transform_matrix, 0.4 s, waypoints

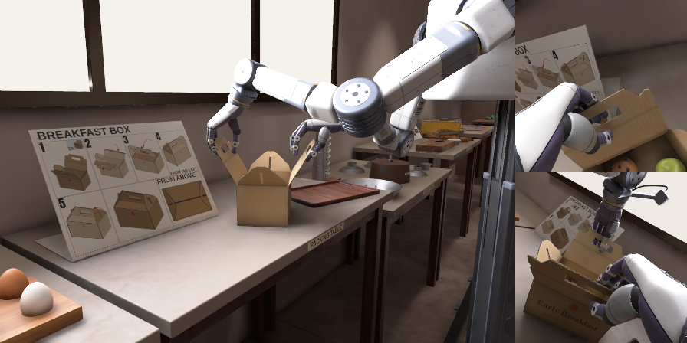R 466 16 977, 43 20 -88, 90 0 44, 20, tips 15 30 124, 21 64 126, 4 64 126, -13 65 122, -27 67 109. L 675 37 989, -13 -17 -98, -99 0 14, 20, tips 15 -29 125, 21 -64 126, 4 -64 126, -12 -65 122, -27 -67 109. Base. Camera 457 1116 1138, 12 -97 -19, -99 -12 0
right matrix: -0.088 0.900 0.428 0.466 0.979 -0.001 0.205 0.016 0.185 0.437 -0.880 0.977; gripper: 0.020; thumb: 0.015 0.030 0.124; index: 0.021 0.064 0.126; middle: 0.004 0.064 0.126; ring: -0.013 0.065 0.122; little: -0.027 0.067 0.109
left matrix: 0.023 -0.991 -0.135 0.675 -0.986 0.000 -0.170 0.037 0.168 0.137 -0.976 0.989; gripper: 0.020; thumb: 0.015 -0.029 0.125; index: 0.021 -0.064 0.126; middle: 0.004 -0.064 0.126; ring: -0.012 -0.065 0.122; little: -0.027 -0.067 0.109
base: 0.000 0.000 0.000

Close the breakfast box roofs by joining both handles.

right matrix: -0.089 0.901 0.426 0.482 0.979 0.000 0.205 0.048 0.184 0.435 -0.882 0.977; thumb: 0.015 0.029 0.124
left matrix: 0.040 -0.972 -0.230 0.650 -0.985 0.000 -0.173 0.039 0.169 0.233 -0.958 0.984; gripper: 0.019; index: 0.021 -0.063 0.125; middle: 0.004 -0.063 0.125
